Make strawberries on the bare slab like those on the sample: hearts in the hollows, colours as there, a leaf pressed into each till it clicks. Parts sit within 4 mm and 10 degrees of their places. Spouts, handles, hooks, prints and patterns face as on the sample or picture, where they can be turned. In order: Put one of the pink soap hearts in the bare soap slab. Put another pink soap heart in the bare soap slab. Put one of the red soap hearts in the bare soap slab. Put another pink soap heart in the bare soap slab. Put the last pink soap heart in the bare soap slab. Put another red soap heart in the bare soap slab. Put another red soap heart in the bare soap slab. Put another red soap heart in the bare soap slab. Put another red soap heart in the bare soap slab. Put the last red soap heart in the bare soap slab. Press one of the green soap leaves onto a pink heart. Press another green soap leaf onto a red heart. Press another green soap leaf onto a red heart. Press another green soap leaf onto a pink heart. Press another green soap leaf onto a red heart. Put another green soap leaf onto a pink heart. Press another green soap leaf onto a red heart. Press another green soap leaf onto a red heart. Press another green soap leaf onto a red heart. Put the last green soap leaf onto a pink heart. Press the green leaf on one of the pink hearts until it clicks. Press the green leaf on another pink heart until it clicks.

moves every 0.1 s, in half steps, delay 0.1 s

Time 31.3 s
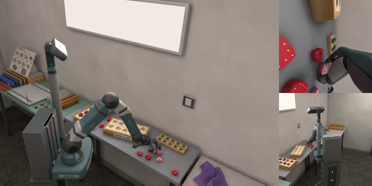C527 R556769543561574471544500590024t515519624i515571625m506545565e472651514

R506494499520528533500t500496500m500500506
R509496500526536536500m500500506
R511496499528542535500m500500506
R510496497529546533500
R509496496531548527500
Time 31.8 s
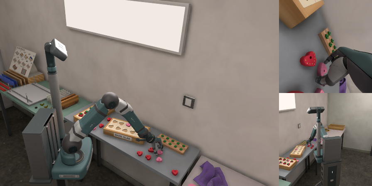C527 R557768543529592474567500575032t515514624i515579625m506544571e472651513

R507496497531550523500
R506498495532550520500
R505500493532552516500
R504500494535552512500
R504500494536552510500
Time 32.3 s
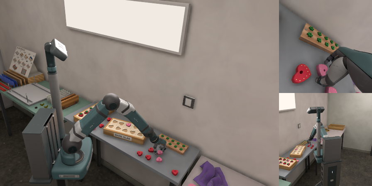C527 R557768543501600496593500537033t515514624i515579625m506544574e474651511

R501500493536550505500
R500500491538550502500
R498500492539548499500
R498502492539544497500
R497502495533534495500
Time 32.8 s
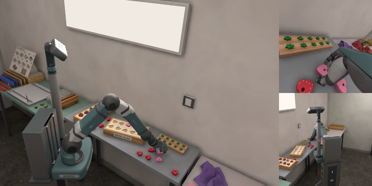C527 R558768542503595530600500491033t515514624i515579625m506544574e474651509

R497502495526524494500
R498502496513514496500
hold
hold
R500500500500500500500
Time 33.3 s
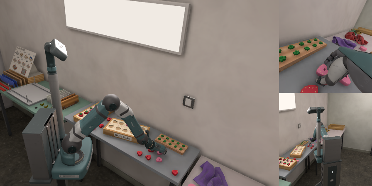C527 R558768542514587546596500472033t515514624i515579625m506544574e474651508

Rt500505500i500495500
R500498500
R500498500502502499500t500505500
Rt500504500i500496500
Rt500504500i500496500
Rt500504500i500496500
Rt500499500i500501500
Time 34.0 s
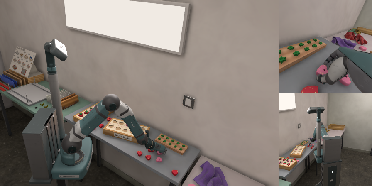C527 R558768542514587547596500471023t515520624i515572625m506544574e474651508

Rt500503499i500497499
R500502500498498501500t501506499i501494499m500500497
R501502502484486503500
R503500505469470506500t500506499m500500497
R503500507461458506500m500500497
R504500509458452505500m500500497
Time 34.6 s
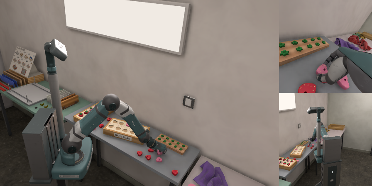C527 R558768542506593535599499486021t516521624i516571625m506544571e474651509

R503500510458448500500i500494499m500500497
R500500509458444496500m500500497
R498502510461444492500
R496502511462444489500m500500497
R494502510464444484500
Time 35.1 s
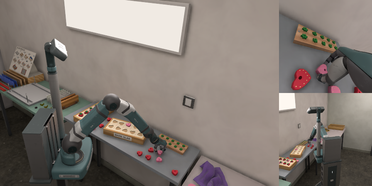C527 R558768543500600502595499530021t515522624i515571625m507544567e474652511

R493502508465444479500
R492504506466446474500
R491504504467448472500
R490504503470454470500
R490500503477464471500
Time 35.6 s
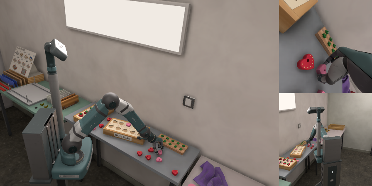C527 R557768544530592474566500575021t515522624i515571625m507544564e472651513

R493474503487480482500
R486446509496492495500
R457430527500492500500
R427432546501488502500
R406450558502484504500
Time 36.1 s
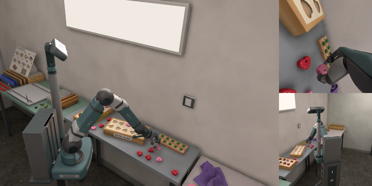C527 R551757548544586473552500585021t515521624i515571625m507544564e465645512

R396470565502482504500
R390486571502478504500
R388492571501478506500
R388496571501476506500
R387496574502476504500
